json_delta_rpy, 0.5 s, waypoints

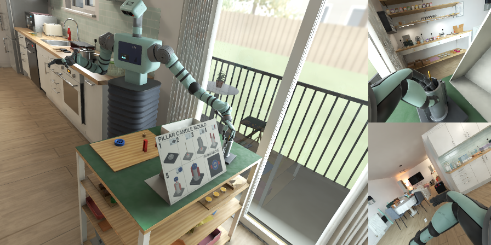R 370 -324 330, 72 66 -20, 68 -73 3, 81, tips 13 -10 103, 18 89 104, 3 90 105. L 211 796 119, 53 -11 -84, -36 -93 -10, 11, tips 13 -27 104, 20 -51 105, 6 -52 105. Base. Camera 1422 911 723, -87 -28 -42, -37 92 16

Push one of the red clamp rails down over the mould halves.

{"right": {"position": {"x": -0.4, "y": -0.1, "z": 0.1}, "rotation": {"roll": 0.1, "pitch": 0.0, "yaw": 0.0}}, "left": {"position": {"x": -0.9, "y": -6.2, "z": 64.8}, "rotation": {"roll": -0.4, "pitch": 0.1, "yaw": -3.2}, "grip": 0.13, "thumb": {"thumb_x": 0.0, "thumb_y": 0.0, "thumb_z": 0.5}, "index": {"index_x": 0.2, "index_y": 0.1, "index_z": -0.2}, "middle": {"middle_x": 0.0, "middle_y": -0.1, "middle_z": 0.0}}}
